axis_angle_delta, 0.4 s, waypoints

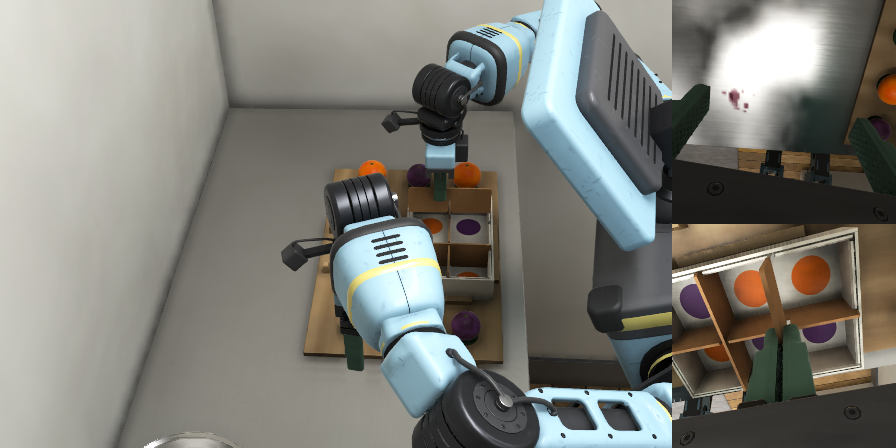R 440 -261 1035, 0 0 -100, 14 -99 0, 2. L 467 174 1158, 0 0 -100, 0 -100 0, 110. Base. Camera 249 972 2074, 22 -71 -66, -97 -24 -6

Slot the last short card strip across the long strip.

right position: 0.0 0.0 -1.5; rotation: -0.28 0.02 -0.96 0.1; gripper: 0.0
left position: 0.0 0.0 0.0
